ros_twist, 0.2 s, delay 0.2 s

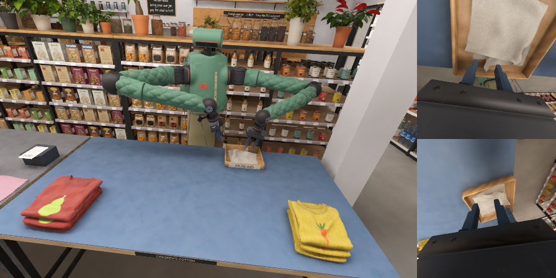R 612 -9 160, -3 37 -93, -95 27 14, 34. L 582 208 65, -5 -19 -98, -25 -95 20, 38. Base. Camera 1597 -281 711, -85 18 -49, 18 98 5

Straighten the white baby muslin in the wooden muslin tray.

right_twist: {linear: {x: 0.000, y: 0.000, z: 0.000}, angular: {x: 0.00, y: 0.00, z: 0.00}}
right_gripper: {position: 0.034}
left_twist: {linear: {x: -0.001, y: 0.003, z: 0.096}, angular: {x: 0.18, y: -0.07, z: 0.00}}
left_gripper: {position: 0.043}
cmd_vel: {linear: {x: 0.000, y: 0.000}, angular: {z: 0.00}}
